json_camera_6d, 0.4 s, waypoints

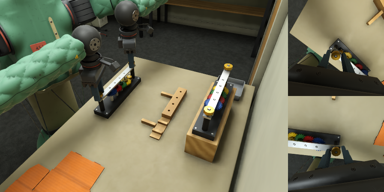R -162 -8 783, 4 75 66, -13 66 -74, 35. L -53 -144 930, 4 75 66, 4 66 -75, 35. Camera 606, -5 -75 -66
{"right": {"position": [-0.162, -0.008, 0.783], "rotation": [0.990, 0.056, -0.128, -0.133, 0.656, -0.743], "gripper": 0.035}, "left": {"position": [-0.053, -0.144, 0.930], "rotation": [0.998, -0.062, 0.005, 0.045, 0.661, -0.749], "gripper": 0.035}}

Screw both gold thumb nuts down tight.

{"right": {"position": [-0.163, -0.007, 0.783], "rotation": [0.935, -0.263, 0.238, 0.352, 0.604, -0.715], "gripper": 0.035}, "left": {"position": [-0.055, -0.144, 0.931], "rotation": [0.856, -0.373, 0.359, 0.515, 0.549, -0.658], "gripper": 0.035}}
